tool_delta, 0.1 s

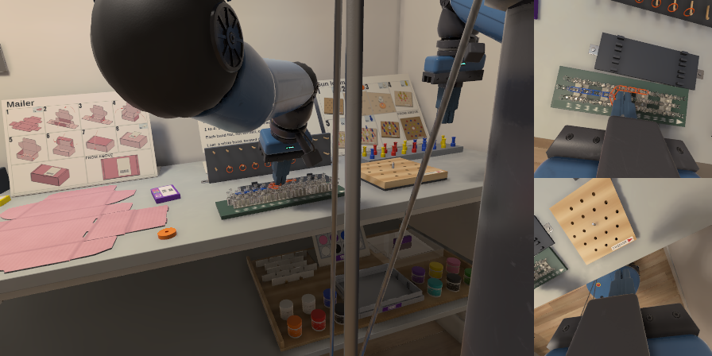R 374 87 649, 1 99 14, 100 0 -2, 2. L 12 188 636, -16 85 50, 96 0 29, 1. Base. Camera 250, -2 28 96, 100 8 0

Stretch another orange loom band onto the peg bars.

R500500500500500500504 L502503501499491500504 B500500500
